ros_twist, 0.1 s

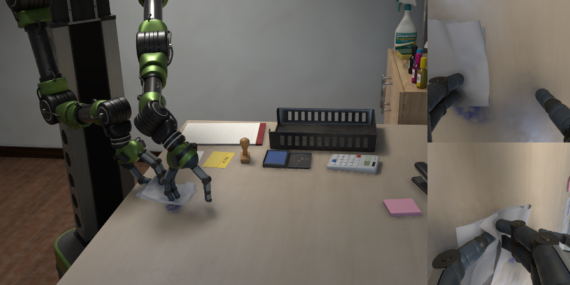R 603 -73 31, 58 47 -66, 48 46 75, 0, tips 0 -8 146, 12 5 147, -12 5 148. L 737 -47 24, 12 7 -99, 85 50 14, 91, tips 0 55 146, 12 -50 146, -12 -56 146. Camera 1964 -700 714, -80 48 -36, 53 84 -6

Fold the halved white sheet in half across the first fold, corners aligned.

right_twist: {linear: {x: -0.003, y: -0.015, z: -0.006}, angular: {x: -0.03, y: 0.01, z: 0.00}}
right_gripper: {position: 0.000}
right_thumb: {thumb_x: 0.000, thumb_y: 0.000, thumb_z: 0.000}
right_index: {index_x: 0.000, index_y: 0.000, index_z: 0.000}
right_middle: {middle_x: 0.000, middle_y: 0.000, middle_z: 0.000}
left_twist: {linear: {x: 0.000, y: 0.000, z: 0.000}, angular: {x: 0.00, y: 0.00, z: 0.00}}
left_gripper: {position: 0.087}
left_thumb: {thumb_x: 0.000, thumb_y: 0.000, thumb_z: 0.000}
left_index: {index_x: 0.000, index_y: -0.010, index_z: -0.011}
left_middle: {middle_x: 0.000, middle_y: 0.000, middle_z: 0.000}
